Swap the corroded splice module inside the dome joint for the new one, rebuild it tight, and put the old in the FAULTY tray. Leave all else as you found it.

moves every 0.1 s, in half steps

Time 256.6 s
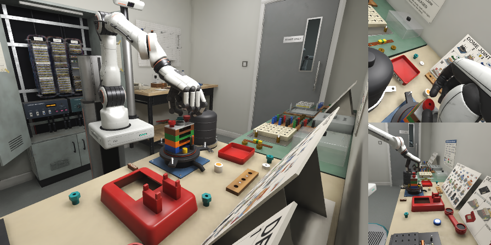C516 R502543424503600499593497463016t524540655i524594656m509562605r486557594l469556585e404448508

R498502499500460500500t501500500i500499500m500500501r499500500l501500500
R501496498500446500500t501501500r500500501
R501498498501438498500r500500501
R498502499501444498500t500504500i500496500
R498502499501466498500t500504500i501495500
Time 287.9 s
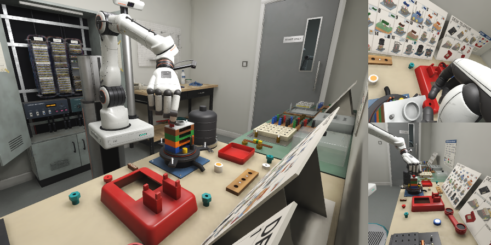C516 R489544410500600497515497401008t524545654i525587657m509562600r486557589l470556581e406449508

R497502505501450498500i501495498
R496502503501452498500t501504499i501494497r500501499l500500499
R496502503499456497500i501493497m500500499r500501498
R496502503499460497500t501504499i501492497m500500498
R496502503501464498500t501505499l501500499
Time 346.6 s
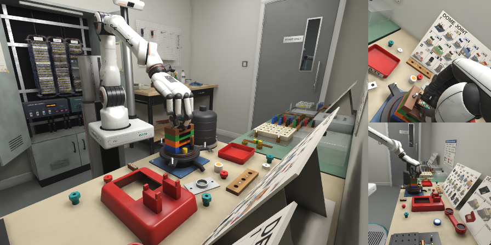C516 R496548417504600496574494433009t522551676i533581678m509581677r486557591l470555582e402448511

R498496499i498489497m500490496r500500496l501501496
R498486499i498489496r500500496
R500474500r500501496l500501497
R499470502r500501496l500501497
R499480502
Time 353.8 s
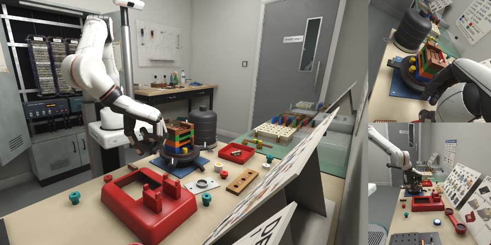C516 R467563395507600501590493543019t521546676i534587678m509587678r486557594l470556584e412461468

R427548538504446505500
R443550533504458505500
R461548526503468504500
R477536517503480504500
hold
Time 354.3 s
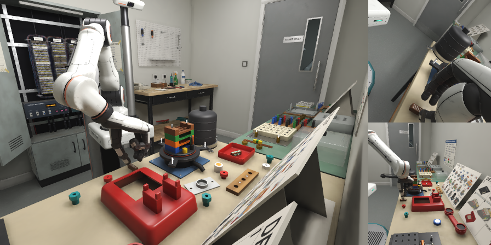C516 R454575402506600503569493572019t521546676i534587678m509587678r486557594l470556584e411465462

hold
hold
R498500504501500503500
hold
R500510500
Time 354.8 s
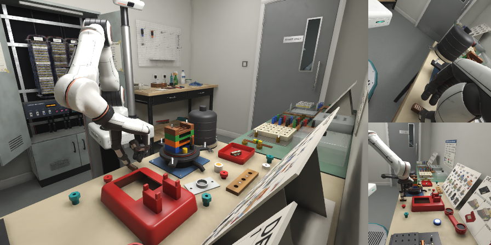C516 R454576403504600504569494572019t521546676i534587678m509587678r486557594l470556584e412466461

R499522497
R499528497
R498524499t500501500i500498500m500499500
R499514502t500504500i500495500m500496500
Ri500495500
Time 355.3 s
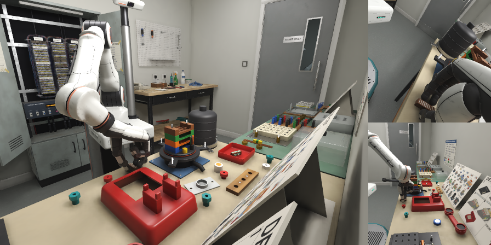C516 R454581402504600505569494572017t522547676i534585678m509586678r486557594l470556584e413468458

Rt500504500i500495500m500496500
Rt500504500i500495500m500496500
R498504504t499500500i500497500m500496500
Rt500503499i499498499m500499499
Rt501512497i498495498m500497498r500500497l501500498
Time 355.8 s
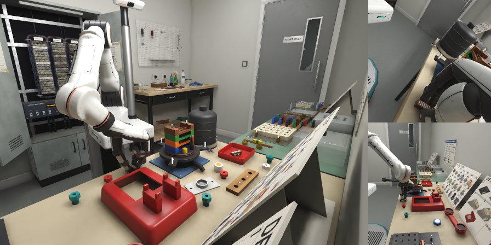C516 R454581402504600504569494572011t521548677i534580678m509582678r486557594l470556584e412468459

Rt502520493i498491496m500493496r500500496l501501496
Rt502523492i498490496m500491496r500500496
Rt502522492i498489496m499490496r499500496l501501496
R500496504r499500496l501501497
R501490503r500500496l500501497
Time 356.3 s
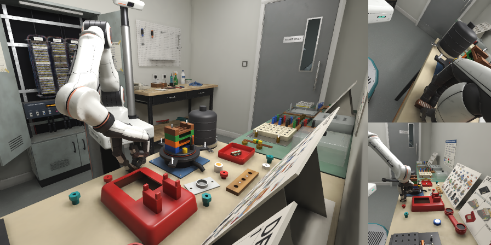C516 R454581402504600504569494572008t521551676i533580678m509582677r486557588l470557579e412468459

R499482502r500501496l500501497
R499478502
R499484502r500501496l500501497
hold
R499498502r500501497l500501497
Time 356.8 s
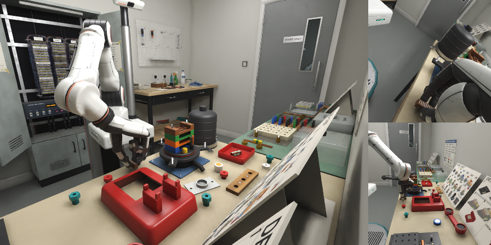C516 R454578402504600504569494572008t521551676i533580678m508581677r486558582l469559574e412467460

hold
Rr499502498
hold
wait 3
R501478503500506500500
R503456504500514500500
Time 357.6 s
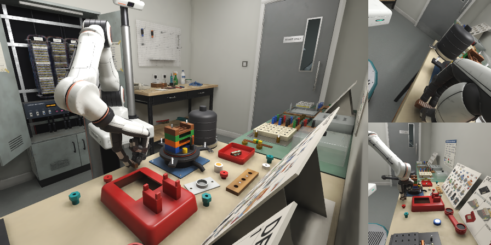C516 R454576402504600505570494571008t521551676i533580678m508581677r486560580l469559572e412466461

R504438505500524500500
R511428506501534498500
R522418510501546498500
R531414514501558498500
R542418518501564498500
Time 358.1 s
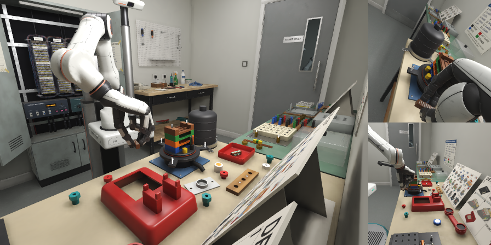C516 R459557404506600503591493540008t521551676i533580678m508581677r486560580l469559572e408456477

R551426523499568497500
R561436526499570497500
R563446527497568496500
R564456525496562498500
R561466526496554498500
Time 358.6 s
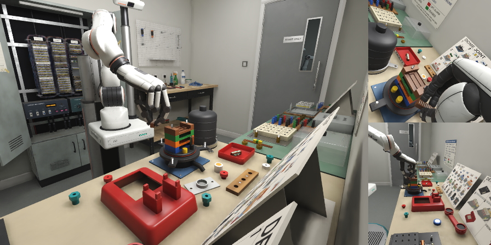C516 R475540409508600499597492479008t521551676i533580678m508581677r486560580l469559572e403449505

R557474524496548498500
R554484522496540498500
R550492520496532498500
R547498519496530498500
R545510518496530498500
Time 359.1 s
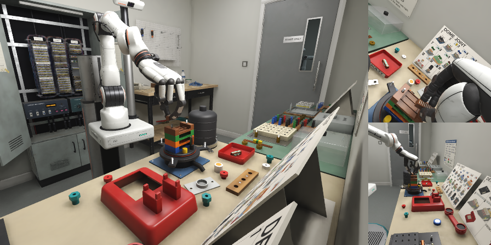C516 R490537415508600495583491444008t521551676i533580678m508581677r486560580l469559572e399448515

R539530517496528498500
R528540511496520498500
R512540507498512499500
R503530504
R499514502
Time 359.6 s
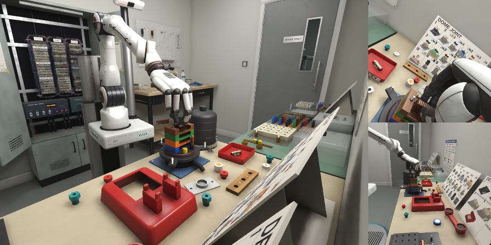C516 R496545417508599493572490432008t521551676i533580678m508581677r486560580l469559572e400448513

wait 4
R498498499
hold
R498500499
R498500499
hold
hold
R497500501500502500500
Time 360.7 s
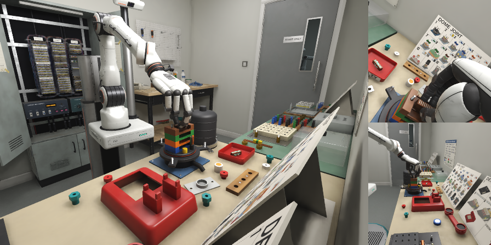C516 R496546417508599493572489432008t521551676i533580678m508581677r486560580l469559572e400448513

R497500501500504500500
R497504501498504499500
R498508499
R497510501
R497512501
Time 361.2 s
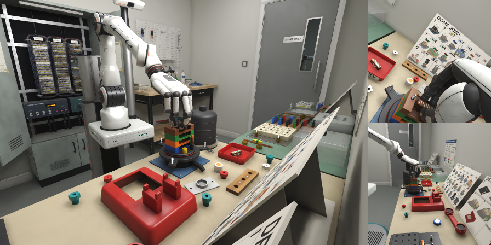C516 R496547417508599492571488430008t521551676i533580678m508581677r486560580l469559572e400448513

R497510501
R497510501
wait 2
R497508501
R497504501
R500504500
R501504498
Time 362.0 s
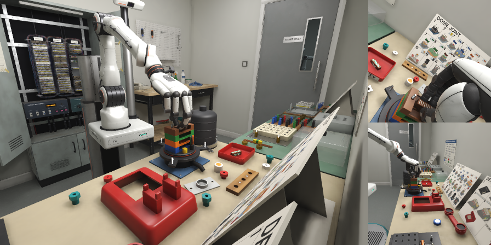C516 R496547417508599492571488430008t521551676i533580678m508581677r486560580l469559572e400448513

R500504500
R501506503
R497506505
R495504504502500501500
R494504503
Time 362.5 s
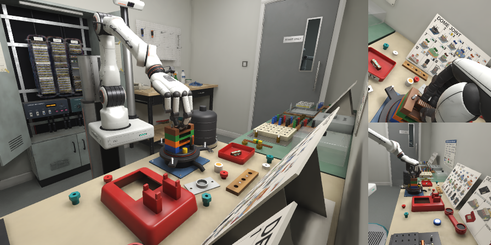C516 R496547417508599492571488430008t521551676i533580678m508581677r486560580l469559572e400448513

R495506502
R494504499
R497500496
R500500496
R500500496
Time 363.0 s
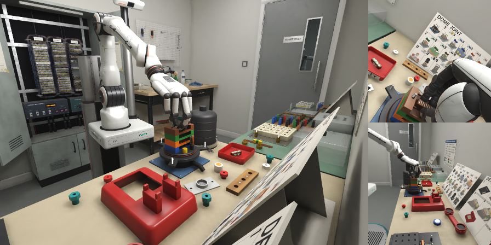C516 R496548417508599492571489430008t521551676i533580678m508581677r486560580l469559572e401448513

R501500498
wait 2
R499500502
R499502502
R497506501t502520494m500490495r500501499
hold
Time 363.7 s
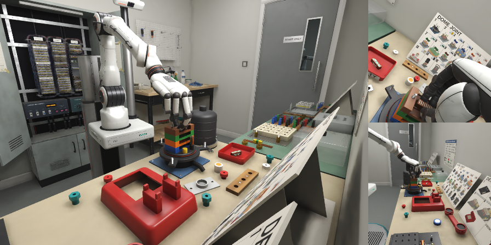C516 R496548417508599492571489430008t521551676i533580678m509581677r486560580l469559572e401448513

hold
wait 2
R499504502
R499500502t501515495i499491497m499492496
Rt501505499i500497499m500497499
Rt500499500i500501500m500501500
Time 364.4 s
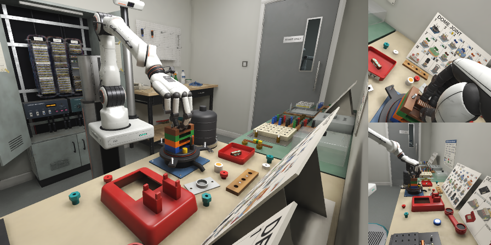C516 R496548417508599492571489430009t522550677i534581678m509582678r486561579l469559572e401448513

Rt500499500i499502500m500501500
Rt500498500i499502500m500502500
Rt500498500i500502500m500502500
Rt500497500i500502500m500502500
hold
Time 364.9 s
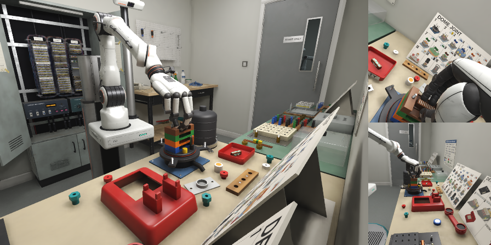C516 R496548417508599492571489430014t521549676i533584678m509585678r486561579l469559572e401448513

R498498499t500497500
R499488497500502500500t500497500
R502472492
R506452489500504500500t500501500i500501500r500499502l501498503
R505444487r500499505l500497504
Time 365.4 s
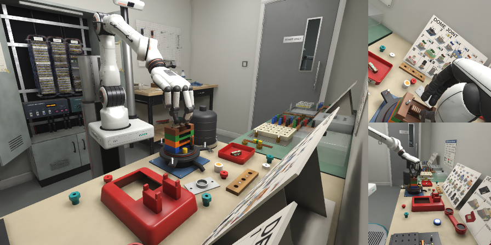C516 R497541415508599492569489429017t521547676i533585678m509586678r486560581l469558574e400448513

R502462492r501495507l500497508
Rr501498508l500498507
Rt500500501r500500506l501500504
Rr499501505l501500502
Ri500501500r499499502l501500502
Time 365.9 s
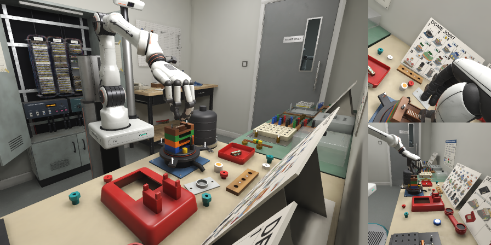C516 R497538414507599492569489429017t521547677i533585678m509586678r486558590l469556581e400448514

Rt500493501i500510502m499496497
Rt499474503i497530504m498481479
Rt500453502i496546502m499475453r500500501l500500501
Rt500448498i492548497m500484441r500500502
Rt501462495i493533494m502497454r500501502l501500502
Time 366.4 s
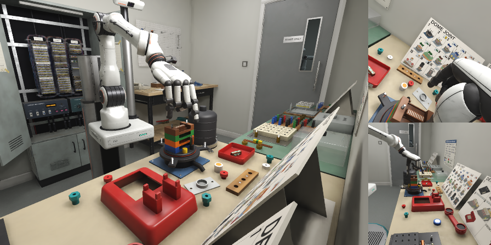C516 R497538414507599492569489429082t521496678i527639680m508561621r486557593l469556584e400448514

Ri492516495m501501476
Rm501500491
hold
R500498500t500502501i500496501
R503496495t500508501i500490501
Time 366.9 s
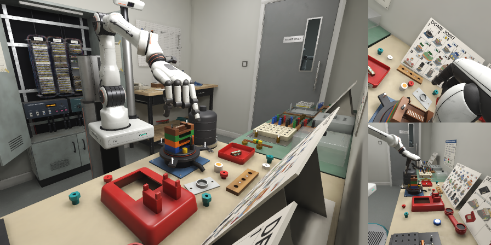C516 R497538414508599492569489429095t521485676i521643678m509562606r486557594l470556585e400448514

R504496488500502500500t500512501i500488501
R506496485t500513501i500490500
R506496485i500490499
R507496483500502500500i500490500
R509496480t500503498i500490500
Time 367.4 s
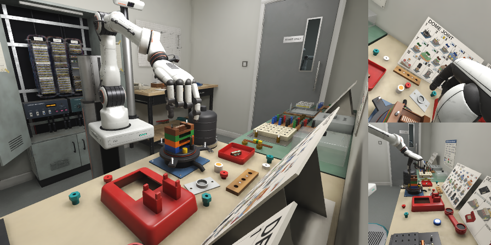C516 R499537410507599493568490427072t522500677i521625678m509562606r486557594l470556585e403448510

R510494478500502500500t500508499i500488500
R511494476500502500500t500511500i500489499
R513494473500504500500t500512500i500489492
R514494469t500512500i501488482
R516496466500504500500t500510498i502489481
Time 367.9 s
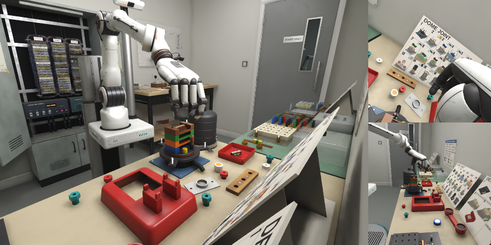C516 R503536402506600493566491426045t522517677i522604665m509562606r486557594l470556585e407449505

R517498461500506500500t500509493i501497491
R517504459500506500500t500510486i500498495
R518506458500506500500t500508484
R520512459499506502500i500499497
R519518460499506502500t501504491
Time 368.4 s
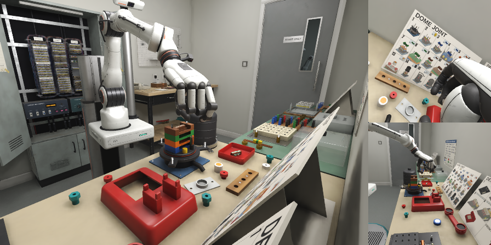C516 R509538391504600494562493422030t522530659i523601656m509562606r486557594l470556585e415451495

R516526466500506500500t500501500i500498499m500500499l500500499
R513530468500508500500t500504502i501495499m500500496r500500497l500500497
R510534473498508499500t500501500i500499500m499500500r500499500l500499500
R511538476498508499500t501501497i500502501m500500501r500500501l500500501
R509540480500506500500t501499496
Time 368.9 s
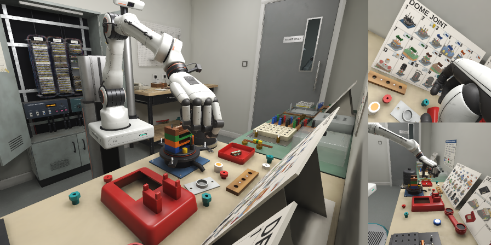C516 R512548382504600495557494418027t523533656i524600656m509562605r486557594l470555584e423455486

R509542484500506500500
R505544487500508500500t500500499
R503544490500506500500
R502544492500506500500
R502546492499506502500
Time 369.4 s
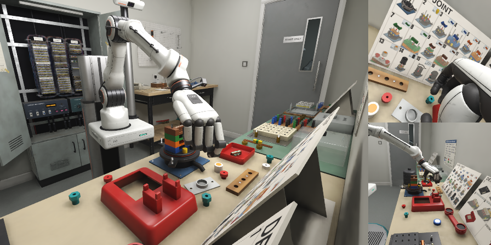C516 R514561379503600496551495414027t523532655i524600657m509562605r486557594l469556585e428459481

R503546495499506502500
R502542496500506500500
R499538497
R499536497500502500500
R498532499500504500500
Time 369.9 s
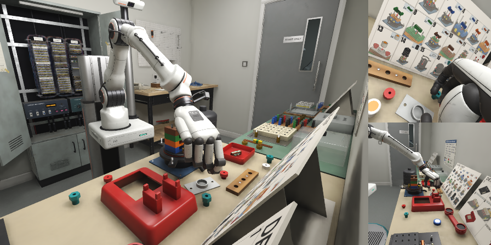C516 R515572378502600497548496412027t523532655i524600657m509562605r486557594l469556585e432462476

R500530500
R500524500500502500500
R497522501
R497520501500502500500
R497518501
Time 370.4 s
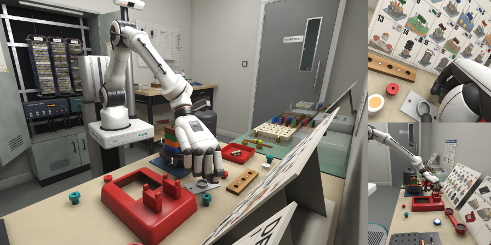C516 R515579378501600497546497411027t523532655i524601657m509562605r486557594l469556585e434464474

R500510500
hold
R497498501
hold
hold
hold
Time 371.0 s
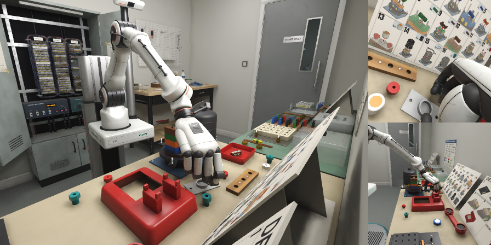C516 R515580378501600497546497411027t523532655i524601657m509562605r486557594l469556585e435465474

R497508501
R496520500
R496522500
R497516501t501505500i500497500
R499508502498502499500t501507500i500495500
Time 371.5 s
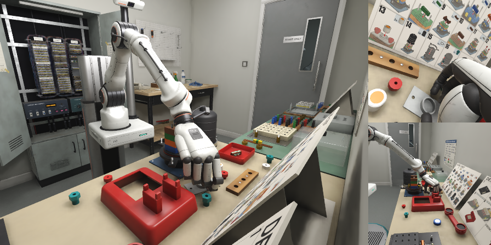C516 R514585377501600497546497411024t524535655i524599657m509562605r486557594l469556585e436466472

Ri500495500
Rt500504500i500495500
Ri501495500
Ri501495500
Rt500497499i500499499
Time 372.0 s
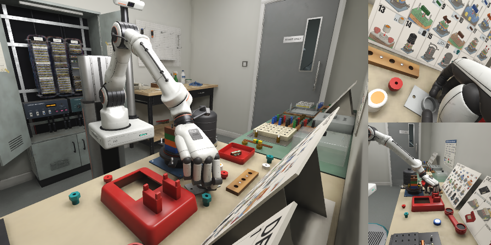C516 R515585377502600496545496411016t524539655i525592657m509562605r486557594l469556585e436466472

R497498501t500500499i500498499m500500499r500500499l501500499
Rt501504498i501496498m500500495r500500496l501500496
Rt501506498i501494498
Rt500504499i500496499m500500495r500500496l501500496
Rm500500496r500500496l500501497
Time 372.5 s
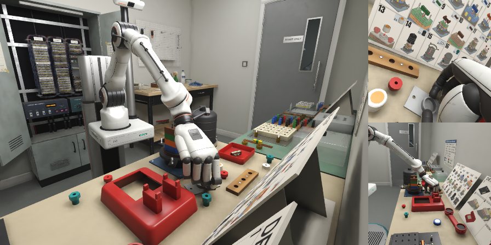C516 R514585377502600496545496411016t524539654i525591656m509562600r486557589l470556580e436466472

Rt500504499m500500496r500500496l500501497
R497496501m500500496r500501496l500501497
Rm500500496r500501496l500501497
R499490502m500501496l500501497
R499484502r499501498
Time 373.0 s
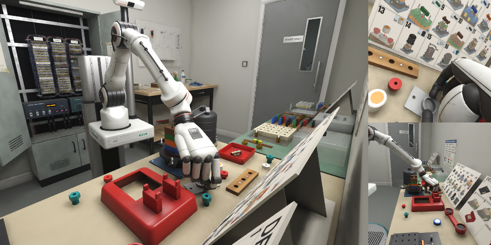C516 R514584378502600496545496411016t524540654i524591656m509563593r486558583l469558575e436466473

R500476500m500501498r499502498
R497476501
R497484501
hold
hold
hold
